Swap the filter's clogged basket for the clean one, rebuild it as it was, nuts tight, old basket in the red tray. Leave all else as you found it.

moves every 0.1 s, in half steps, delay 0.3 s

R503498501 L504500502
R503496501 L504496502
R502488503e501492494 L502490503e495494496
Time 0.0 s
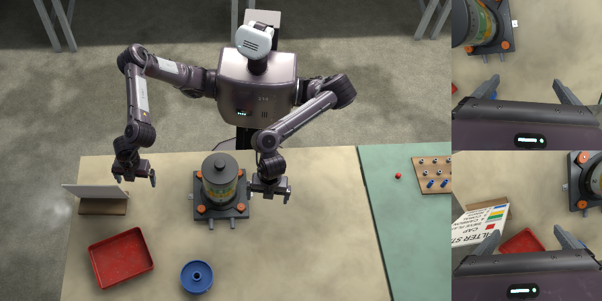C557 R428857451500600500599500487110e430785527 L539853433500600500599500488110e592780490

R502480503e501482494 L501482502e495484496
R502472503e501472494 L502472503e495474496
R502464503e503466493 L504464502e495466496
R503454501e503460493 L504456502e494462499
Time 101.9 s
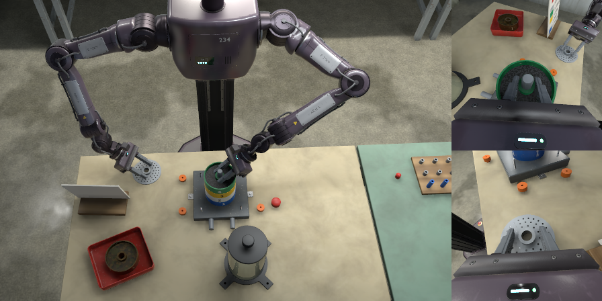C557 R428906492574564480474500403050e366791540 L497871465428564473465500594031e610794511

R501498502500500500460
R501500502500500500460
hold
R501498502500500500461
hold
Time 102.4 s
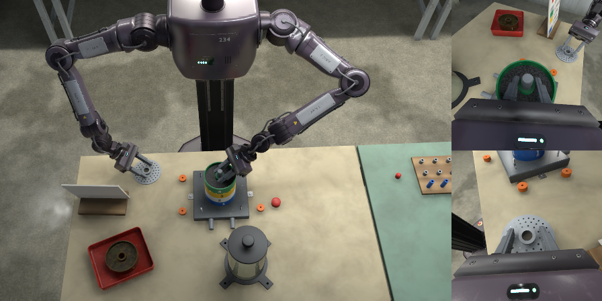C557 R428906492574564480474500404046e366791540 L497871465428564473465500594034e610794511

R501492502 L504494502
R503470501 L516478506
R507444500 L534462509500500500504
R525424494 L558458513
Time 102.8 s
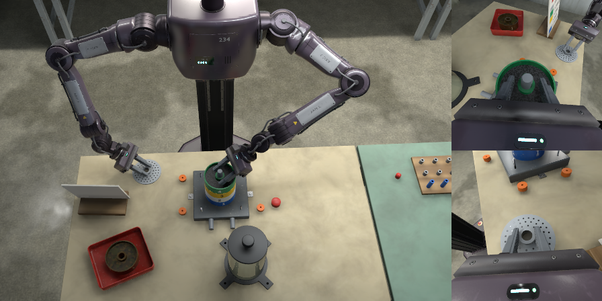C557 R427906492574564480474500404030e366791540 L497872466428564473465500594050e610794511

R546414487 L577468510
R563416479 L587496499
R570424477 L590524488
R573428473 L590542486500500500500
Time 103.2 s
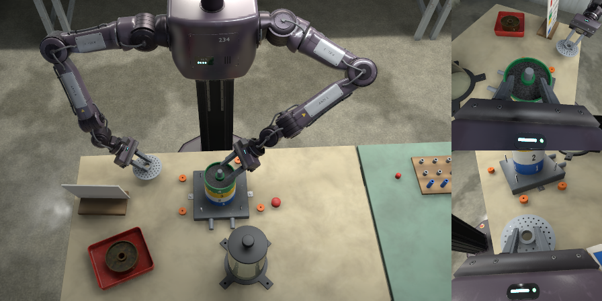C557 R431894491574564480474500404030e365782541 L506864467429565473465500594054e616789517

R574428475 L589546487
R574428475 L583550490
R576430474 L581554489e502502506
R580436473 L578560489e498506497
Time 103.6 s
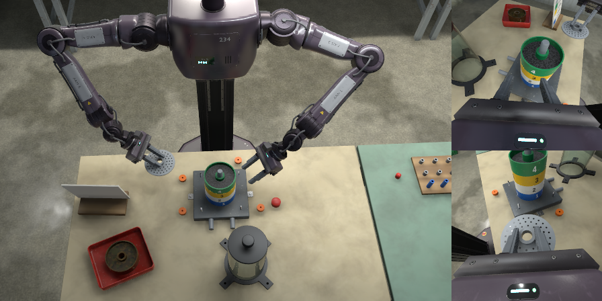C557 R448875485574564480474500404030e364775541 L528871465428564473465500594054e622785530

R583444471 L575562488e495514492
R587452469 L572564490e493518488
R591460468e523576447 L569560489e489518483
R593468467 L557550493
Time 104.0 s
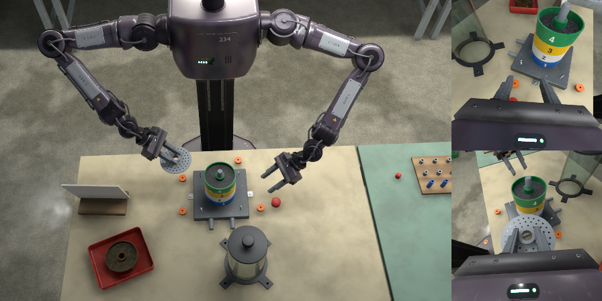C557 R466861478574564480474500404030e365781538 L545884462428564473465500594054e622786530

R595472466 L540534496
R596474468 L518518498
R590480469 L504504500
R565506480
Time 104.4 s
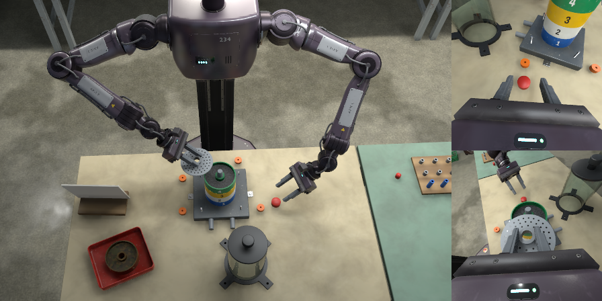C557 R484855472574564480474500404030e369794529 L557895460428564473465500594054e620789528

R539530490
R515526498
hold
hold
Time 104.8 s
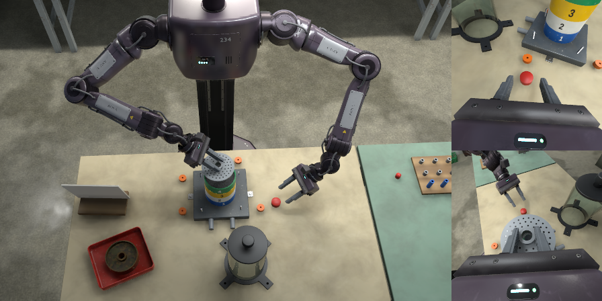C557 R501854466574564480474501403030e382809515 L559896460428564473465500594054e620790527

hold
hold
hold
R496498500 L497498502
R494498502
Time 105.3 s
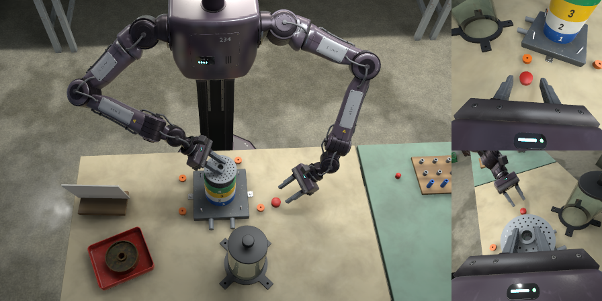C557 R502856466574564480474500404030e384811514 L559896460428564473465500594054e620790527

hold
hold
hold
R499508503 L489514498
R498518504 L477528493
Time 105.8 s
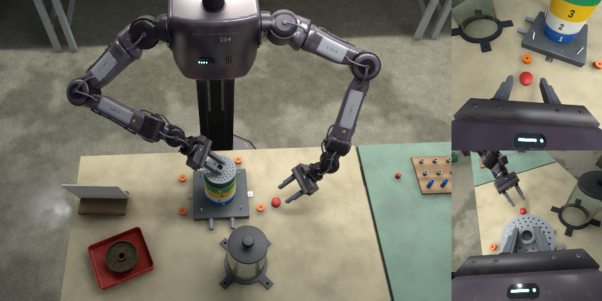C557 R502856465574564480474500404030e383811514 L558896460428564473465500594054e620790527

R497530502 L471534492
R497536502 L473534491
R498532501498500501500 L474530493
R499526503 L478526495
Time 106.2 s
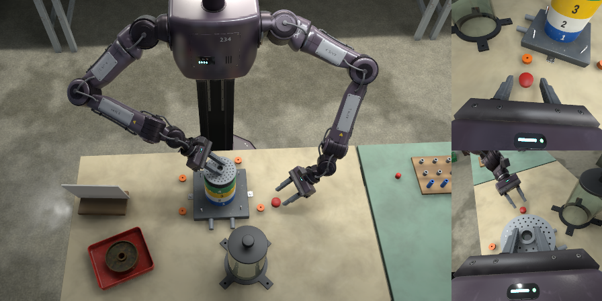C557 R502859466574564480474500404030e384811515 L556900459428564473465500594054e618793525

R498516504 L489514498
L497504502
hold
R498498501
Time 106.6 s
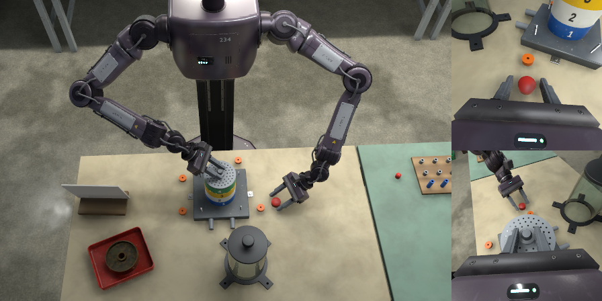C557 R502866466574564480474500403030e384814516 L550907457428564473465500594054e614799520

R498498501500500500519 L498498501500500500460
L498498501500500500460
L498498501500500500460
L498498501500500500460
L498498501500500500464
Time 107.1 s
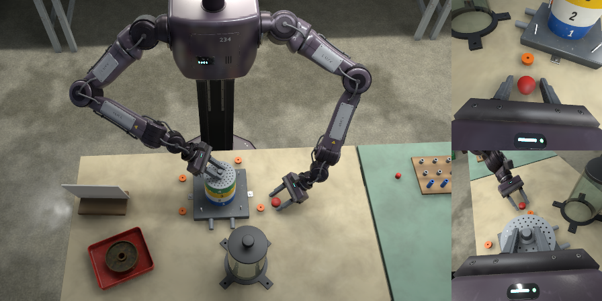C557 R502866466574564480474500404030e384814516 L551907457428564473465500594054e614799520

hold
R497496502500500500506 L499494503
R483476506 L498470504
R468456506500500500504 L495442503
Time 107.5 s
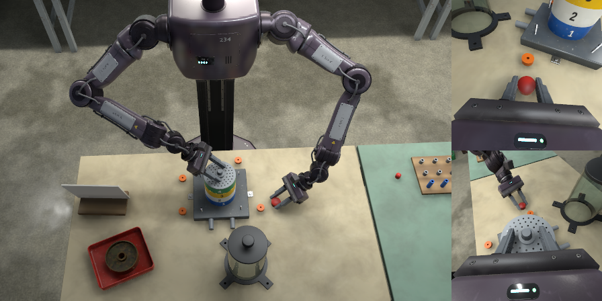C557 R502866466574564480474500404049e384814516 L551907457428564473465500594035e614799520

R470446483 L482416505
R485446453 L467404507
R507462425 L455402507
R527480407 L446406508
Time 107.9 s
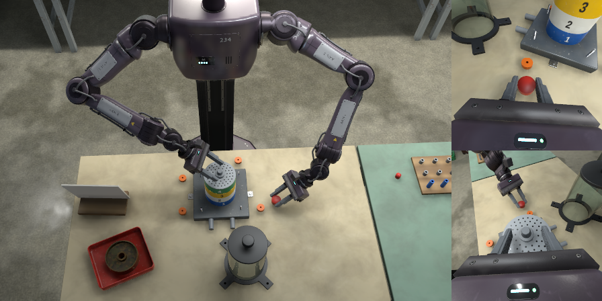C557 R498862466574564480474500404059e381810517 L550901457428564473464500593035e616795523

R533486403 L436414512
R533486403 L430418513
R532486404 L421426517
R531486403 L412436518e493490474
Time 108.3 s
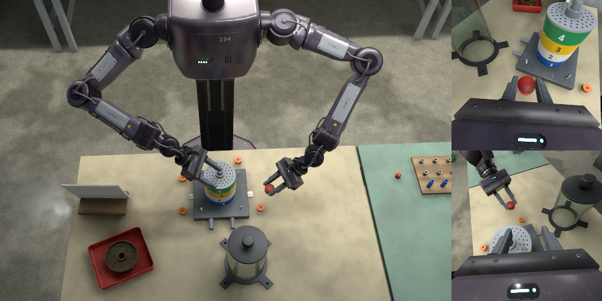C557 R499853451574564480474500404059e387809508 L541880458429565473464500593035e621786528

R531486403 L405444518
R532486401 L404450516
R531486403 L402454517
R528486406 L407460518
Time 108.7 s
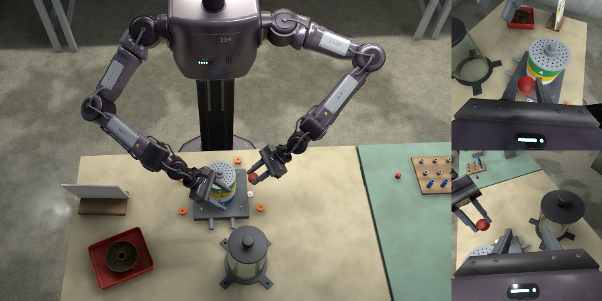C557 R507851429574564480474500403059e401809494 L524864461428564473465500594035e621783527

R523488424 L430488516
R516492447 L454518510
R507496474 L477518508498500501500
L493506504
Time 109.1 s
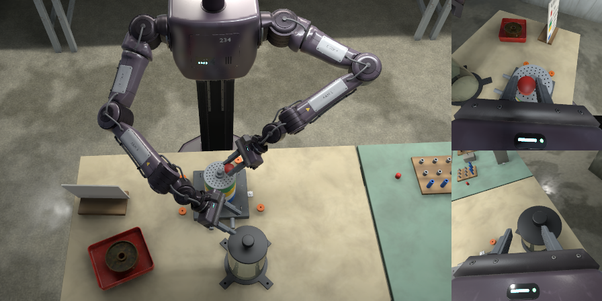C557 R514848407574564481474501403059e418802481 L503854464428565473465500594035e616785516

hold
hold
hold
hold
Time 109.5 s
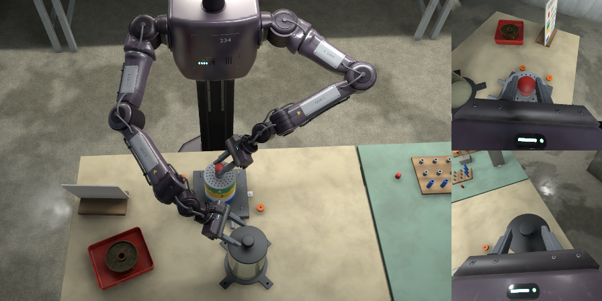C557 R517847399574564480474500403059e426797477 L497857465428564473465500594035e613788512

hold
hold
hold
R508512502 L498508504
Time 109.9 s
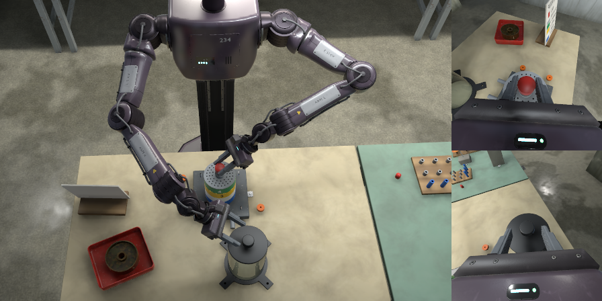C557 R517847399574564480474500404059e426798477 L497857465428564473465500594035e613788512

R519528497 L498520504
R527534497 L499528503
R526532496 L499528503
R524532497 L499530503
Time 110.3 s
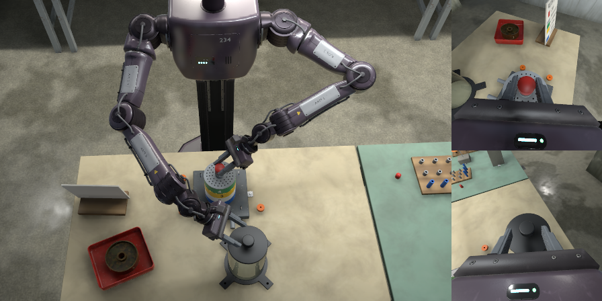C557 R518849399574564480474500404059e427798477 L497859465428564473465500594035e613788512

R521526499 L499532503
R509516499 L499534503
hold
hold
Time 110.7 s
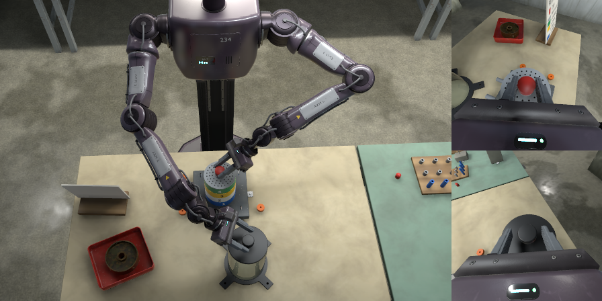C557 R524857398574564480474500403059e436798477 L497862465427562472465500594035e612791512

hold
hold
hold
R497498499
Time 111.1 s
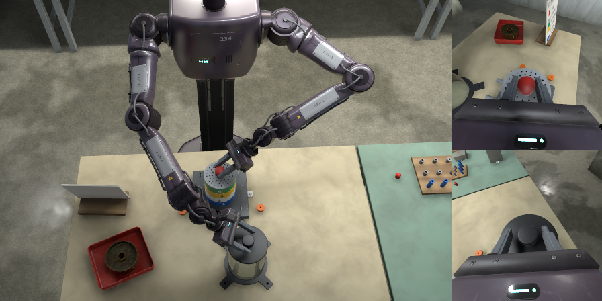C557 R525858398574564480474500404059e439798477 L497862465426561472465501594035e612791513

hold
R497498499
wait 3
L499524503
L499514503
L499504503e495490489
L499496503
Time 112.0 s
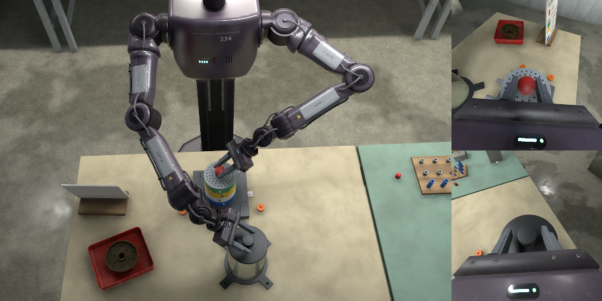C557 R525858397574564480474500404059e439798476 L497862465427562472465501594035e612791512

L499494503
hold
hold
hold
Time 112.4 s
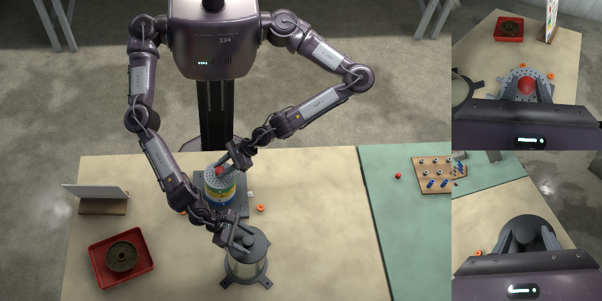C557 R525858397574564480474500404059e439798477 L497862465428564473465500594035e612790512

R498498504500500500460 L499494503500500500520
R498498504500500500460
R499498506500500500460
L499496503
R499500506499500498460
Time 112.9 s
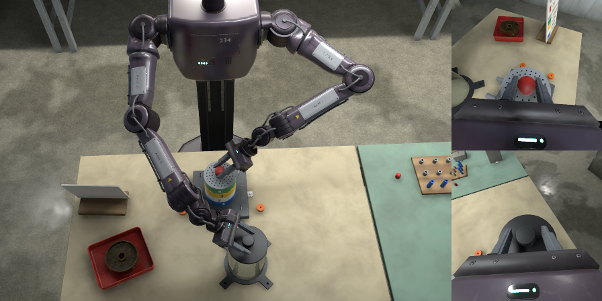C557 R525858397574564480474500404059e439798477 L497863465428564473465501594035e612790512

R498500504499500498490
R498494504500500500490 L502498503
R496472505500500500490 L515478509
R494442509 L533458515
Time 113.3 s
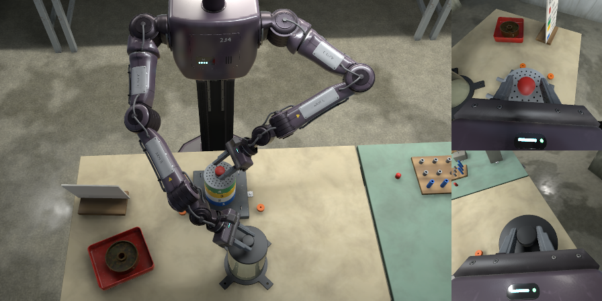C557 R525858397574564480474500404039e439798477 L497862465428564473465501594055e612789512

R489412524 L557448523
R477400545497498499500 L575450528500498500500
R466404559 L589468529500496500500
R462412564e438504513 L597486526500496500500
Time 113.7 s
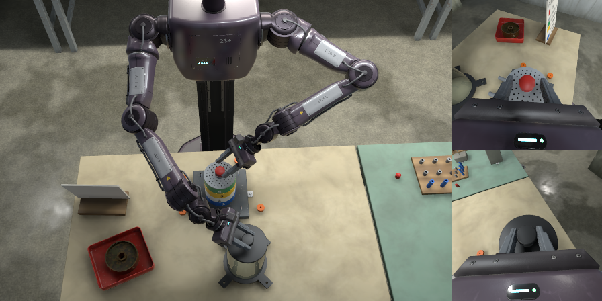C557 R525853397574565480473501404039e436797476 L501857466428564473465500594055e615786516

R462420564501498497500e442502517 L599496525500496500500
R462420564 L600498524502496499500
R462418564499498498500 L600496524502496499500
R462418567499496498500 L596496525500496500500
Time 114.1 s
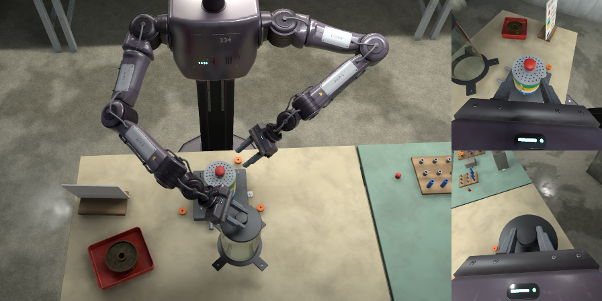C557 R517832410573565480474500403039e416797480 L523850473429564470462501592055e626777543

R462418567 L578496522
R462418567 L555498515500498500500
R462420567e452466518 L528498506
R464424567499498498500e446452523 L507498503
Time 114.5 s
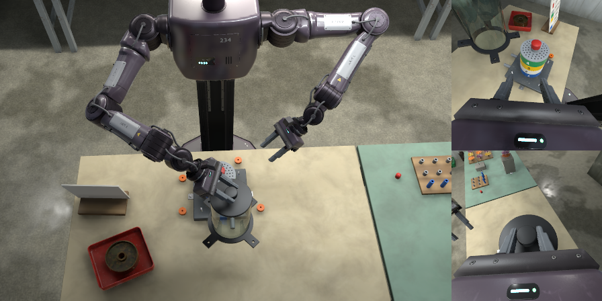C557 R510817422574565481476500403039e407794483 L543849477430564469459500591055e626772559

R471442582e447462529
R481462597499496498500e455480531
R494492603
R504516599
